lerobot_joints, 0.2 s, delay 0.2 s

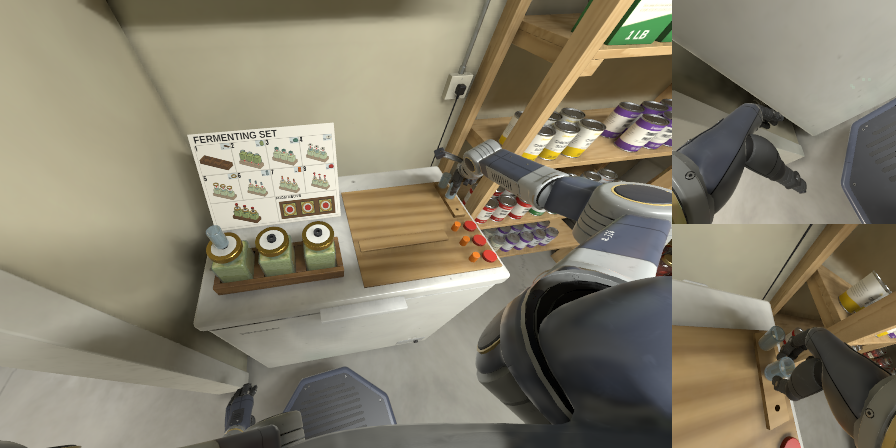R joints 61 83 -107 53 65 -44 51, 589 -565 915, 0 0 -100, 74 -67 0, 24, tips 15 29 124, 23 67 125, 6 67 125, -10 40 63, -21 39 56. L joints 87 -21 7 51 57 -50 -139, 171 236 521, 0 0 -100, -100 1 0, 96, tips 15 12 123, 21 -106 124, 4 -106 125, -13 -107 122, -28 -104 102. Torso joints 628. Base. Head -14 52. Camera 106 -21 1483, 60 -15 -79, -25 -97 0
{"right_j1.pos": 60.8, "right_j2.pos": 83.0, "right_j3.pos": -107.2, "right_j4.pos": 52.9, "right_j5.pos": 65.1, "right_j6.pos": -44.4, "right_j7.pos": 51.1, "right_grip.pos": 25, "right_thumb_x.pos": 15.1, "right_thumb_y.pos": 28.6, "right_thumb_z.pos": 123.7, "right_index_x.pos": 23.5, "right_index_y.pos": 67.4, "right_index_z.pos": 125.1, "right_middle_x.pos": 5.6, "right_middle_y.pos": 67.4, "right_middle_z.pos": 124.9, "right_ring_x.pos": -9.5, "right_ring_y.pos": 39.9, "right_ring_z.pos": 62.7, "right_little_x.pos": -20.8, "right_little_y.pos": 39.1, "right_little_z.pos": 56.4, "left_j1.pos": 86.7, "left_j2.pos": -21.1, "left_j3.pos": 6.6, "left_j4.pos": 51.4, "left_j5.pos": 56.6, "left_j6.pos": -49.6, "left_j7.pos": -138.7, "left_grip.pos": 100, "left_thumb_x.pos": 15.1, "left_thumb_y.pos": 12.0, "left_thumb_z.pos": 123.1, "left_index_x.pos": 21.1, "left_index_y.pos": -105.7, "left_index_z.pos": 124.2, "left_middle_x.pos": 4.0, "left_middle_y.pos": -106.2, "left_middle_z.pos": 125.3, "left_ring_x.pos": -12.5, "left_ring_y.pos": -106.9, "left_ring_z.pos": 121.5, "left_little_x.pos": -28.1, "left_little_y.pos": -104.4, "left_little_z.pos": 102.2, "t1.pos": 628.1, "forward.pos": 0.0, "left.pos": 0.0, "turn_left.pos": 0.0, "pan.pos": -14.3, "tilt.pos": 51.6}

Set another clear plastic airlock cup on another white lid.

{"right_j1.pos": 64.0, "right_j2.pos": 89.2, "right_j3.pos": -107.7, "right_j4.pos": 68.2, "right_j5.pos": 63.2, "right_j6.pos": -49.3, "right_j7.pos": 59.2, "right_grip.pos": 9, "right_thumb_x.pos": 17.1, "right_thumb_y.pos": 52.1, "right_thumb_z.pos": 115.0, "right_index_x.pos": 22.3, "right_index_y.pos": 53.8, "right_index_z.pos": 121.3, "right_middle_x.pos": 6.0, "right_middle_y.pos": 54.8, "right_middle_z.pos": 119.9, "right_ring_x.pos": -9.5, "right_ring_y.pos": 39.8, "right_ring_z.pos": 58.8, "right_little_x.pos": -20.6, "right_little_y.pos": 39.1, "right_little_z.pos": 53.7, "left_j1.pos": 86.7, "left_j2.pos": -20.9, "left_j3.pos": 6.6, "left_j4.pos": 51.1, "left_j5.pos": 56.7, "left_j6.pos": -49.6, "left_j7.pos": -138.8, "left_grip.pos": 100, "left_thumb_x.pos": 15.1, "left_thumb_y.pos": 12.0, "left_thumb_z.pos": 123.1, "left_index_x.pos": 21.1, "left_index_y.pos": -105.7, "left_index_z.pos": 124.2, "left_middle_x.pos": 4.0, "left_middle_y.pos": -106.2, "left_middle_z.pos": 125.3, "left_ring_x.pos": -12.5, "left_ring_y.pos": -106.9, "left_ring_z.pos": 121.5, "left_little_x.pos": -28.1, "left_little_y.pos": -104.4, "left_little_z.pos": 102.2, "t1.pos": 629.0, "forward.pos": 0.0, "left.pos": 0.0, "turn_left.pos": 0.0, "pan.pos": -14.2, "tilt.pos": 51.6}
